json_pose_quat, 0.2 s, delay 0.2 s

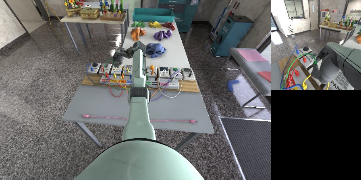R 801 250 112, -29 51 -81, 86 52 2, 1, tips 22 41 129, 24 68 132, 8 55 75, -14 52 67. Base. Camera 106 8 678, 63 7 -77, 11 -99 0
{"arm": {"position": [0.801, 0.250, 0.112], "rotation": [0.263, -0.465, -0.830, -0.158], "gripper": 0.001, "thumb": [0.022, 0.041, 0.129], "index": [0.024, 0.068, 0.132], "middle": [0.008, 0.055, 0.075], "ring": [-0.014, 0.052, 0.067]}, "base": [0.000, 0.000, 0.000]}

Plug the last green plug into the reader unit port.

{"arm": {"position": [0.808, 0.252, 0.114], "gripper": 0.000, "thumb": [0.023, 0.049, 0.126], "index": [0.026, 0.059, 0.127], "ring": [-0.014, 0.052, 0.068]}}
